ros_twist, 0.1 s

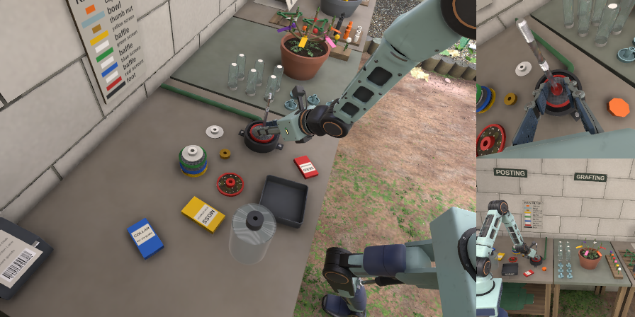R 524 -322 62, 60 -39 -70, -55 -84 0, 37. Base. Camera 468 301 666, 13 -62 -78, -95 -30 8

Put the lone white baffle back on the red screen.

twist: {linear: {x: 0.002, y: 0.000, z: 0.148}, angular: {x: 0.00, y: 0.00, z: 0.00}}
gripper: {position: 0.037}
cmd_vel: {linear: {x: 0.000, y: 0.000}, angular: {z: 0.00}}
